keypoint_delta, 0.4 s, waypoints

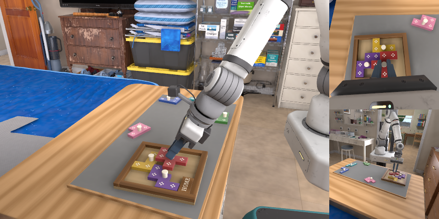R 18 398 594, -50 86 12, 24 1 97, 14. Camera 462, 0 42 91, 100 0 0

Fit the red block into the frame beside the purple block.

R498505499504500515497500488
